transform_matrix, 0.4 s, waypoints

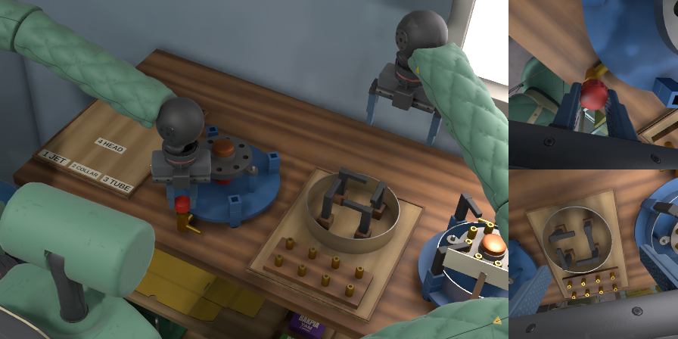R 678 -298 257, 0 0 -100, 0 -100 0, 110. L 441 47 86, 0 0 -100, 53 -85 0, 30. Camera -453 -546 1188, 65 32 -69, 47 -88 4
right matrix: 1.000 0.000 -0.002 0.678 0.000 -1.000 0.001 -0.298 -0.002 -0.001 -1.000 0.257; gripper: 0.110
left matrix: 0.850 0.526 -0.001 0.441 0.526 -0.850 0.002 0.047 0.000 -0.003 -1.000 0.086; gripper: 0.030

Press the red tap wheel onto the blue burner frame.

right matrix: 1.000 0.000 -0.001 0.678 0.000 -1.000 0.000 -0.298 -0.001 0.000 -1.000 0.257
left matrix: 0.850 0.526 -0.001 0.440 0.526 -0.850 0.001 0.047 -0.001 -0.002 -1.000 0.076; gripper: 0.000
